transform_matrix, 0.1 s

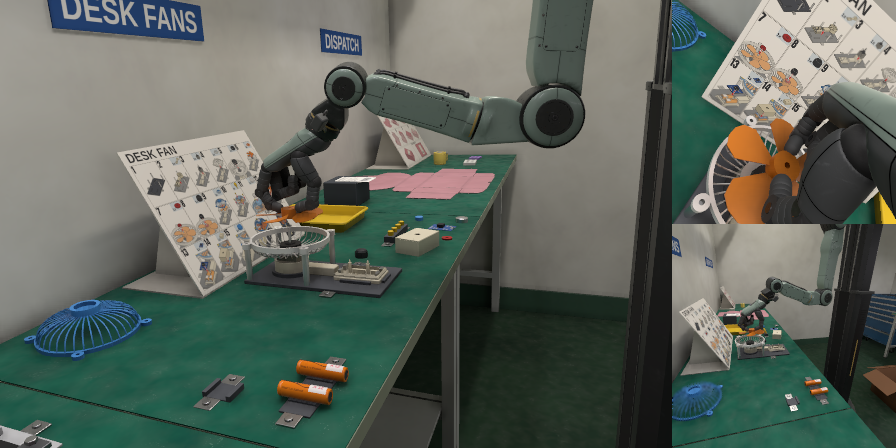R 544 105 928, -1 1 -100, 100 -3 -1, 12, tips 22 34 128, 23 78 130, 8 53 78, -13 50 70. Base. Camera 88 969 1156, 38 -89 -25, -93 -37 -6
matrix: 0.034 0.999 -0.011 0.544 0.999 -0.034 0.011 0.105 0.010 -0.011 -1.000 0.928; gripper: 0.012; thumb: 0.022 0.034 0.128; index: 0.023 0.078 0.130; middle: 0.008 0.053 0.078; ring: -0.013 0.050 0.070
base: 0.000 0.000 0.000

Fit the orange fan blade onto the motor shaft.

matrix: 0.025 1.000 -0.004 0.553 1.000 -0.025 0.006 0.095 0.005 -0.004 -1.000 0.913; gripper: 0.008; thumb: 0.022 0.036 0.127; index: 0.023 0.075 0.129
